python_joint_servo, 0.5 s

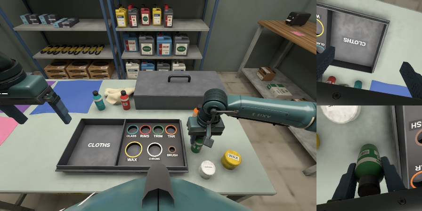R joints 72 45 -89 115 -107 84 -109, 388 -158 67, 0 0 -100, 1 100 0, 39. L joints -17 120 23 126 116 -76 44, 339 303 260, 0 0 -100, 0 100 0, 110. Torso joints 428. Base. Head 0 45. Camera 111 0 539, 71 0 -71, 0 -100 0
right.servo_j([1.250, 0.784, -1.560, 2.010, -1.872, 1.471, -1.896])
right.gripper.move(0.039)
left.servo_j([-0.298, 2.099, 0.400, 2.207, 2.016, -1.322, 0.766])
left.gripper.move(0.110)
torso.move(0.428)
base.move(0.000, 0.000, 0.000)
head.move(0.000, 0.786)

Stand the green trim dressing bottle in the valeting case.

right.servo_j([1.374, 0.789, -1.499, 2.056, -1.728, 1.573, -1.875])
right.gripper.move(0.036)
left.servo_j([-0.300, 2.099, 0.399, 2.208, 2.014, -1.320, 0.766])
torso.move(0.429)
head.move(-0.001, 0.784)
